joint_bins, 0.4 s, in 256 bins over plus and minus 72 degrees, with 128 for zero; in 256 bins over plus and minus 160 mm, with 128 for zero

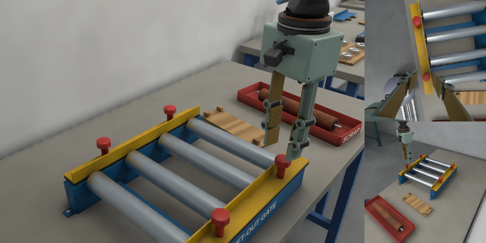R joints -42 29 122 1 29 -32, 490 415 200, 0 1 -100, 96 -29 0, 54. Torso joints 151. Base. Camera 224 1004 611, 59 -62 -51, -73 -69 -1

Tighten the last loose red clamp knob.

130 132 132 128 120 68 78 128 128 128 128
